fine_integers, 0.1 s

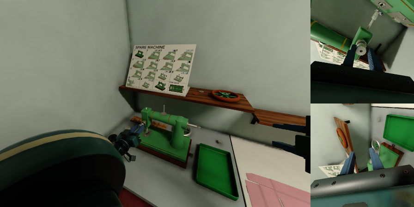R 475 -32 1155, 72 48 -50, -41 -29 -86, 37. L 357 445 971, 94 33 -1, -32 90 -28, 31. Base. Head 44 27. Camera 95 64 1357, 64 62 -46, 70 -72 0
47539,-3248,115464,-19087,10041,-5915,3658,35708,44465,97053,-4901,15064,414,3121,0,0,0,7723,4795

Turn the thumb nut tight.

47524,-3238,115474,-19089,10040,-5912,3658,35717,44465,97086,-7573,13939,-2446,1721,-9,8,-1,7711,4798
